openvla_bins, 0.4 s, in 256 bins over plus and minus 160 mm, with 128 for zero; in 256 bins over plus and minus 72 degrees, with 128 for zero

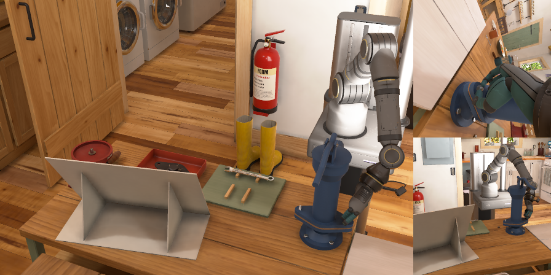R 386 233 1424, -31 70 65, -59 39 -70, 4, tips 15 26 90, 16 48 90, 6 37 55. Base. Camera 1035, -2 -85 -53

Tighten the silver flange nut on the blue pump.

129 127 129 137 177 174 0 128 128 128 128 128 128 128 128 127 128 128 128
